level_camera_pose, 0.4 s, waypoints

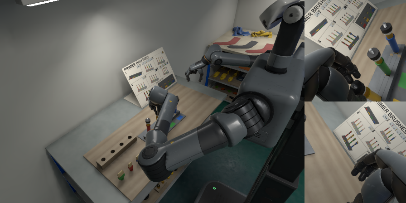R 238 701 1086, 0 100 1, -96 0 26, 55, tips 16 10 124, 27 82 124, 6 82 124, -13 40 67. L -10 719 802, 1 100 -1, 22 -1 -98, 33, tips 17 -22 123, 26 -72 125, 6 -72 124, -13 -40 67. Camera 875, -4 63 78, 100 6 0
R559675522500600501404500526055t500500500i500500500m500500500r500500500 L498680450501600499522499402033t500500500i500500500m500500500r500500500

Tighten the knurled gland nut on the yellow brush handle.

R560675522500600501404500526055t500501500 L498679451501600500588500452021t500491500i499509500m500509500
